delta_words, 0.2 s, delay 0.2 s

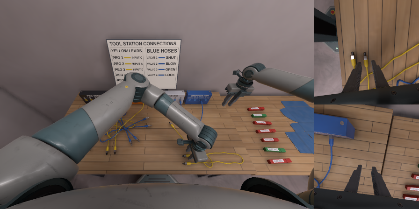R 471 584 455, -1 100 0, 100 1 -1, 30. L 181 666 156, -1 100 -1, -12 1 99, 30. Base. Head 0 52. Camera 701, 0 79 61, 100 0 0

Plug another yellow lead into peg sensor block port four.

R right 0 L right 1 down 21 near 1 tipaway 0 B500500500
